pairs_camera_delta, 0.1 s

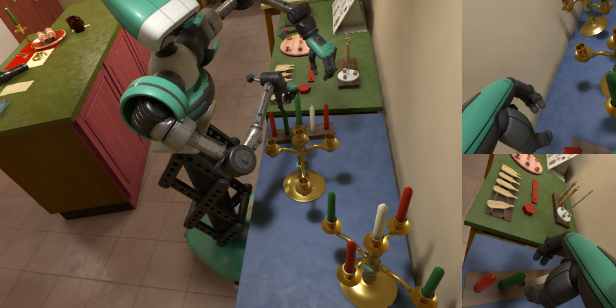R 221 -205 1318, 20 68 71, 52 -69 51, 42, tips 15 19 125, 24 75 125, 6 75 125, -10 40 66, -22 40 59. L 324 -288 1152, 22 69 70, -60 -47 65, 36, tips 15 -21 124, 23 -72 126, 6 -72 125, -10 -40 66, -22 -39 59. Base. Camera 1022, -22 -68 -70

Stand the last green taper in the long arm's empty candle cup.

R: position x=+1 y=+5 z=+6 rotation rx=-0.1 ry=-0.1 rz=-0.2 grip=-2 thumb thumb_x=+0 thumb_y=+3 thumb_z=+0 index index_x=+0 index_y=-2 index_z=+0 middle middle_x=+0 middle_y=-2 middle_z=+0 ring ring_x=+0 ring_y=+0 ring_z=+0 little little_x=+0 little_y=-1 little_z=-1 | L: position x=+0 y=+0 z=+0 thumb thumb_x=+0 thumb_y=+0 thumb_z=+0 index index_x=+0 index_y=+0 index_z=+0 middle middle_x=+0 middle_y=+0 middle_z=+0 ring ring_x=+0 ring_y=+0 ring_z=+0 little little_x=+0 little_y=+0 little_z=+0
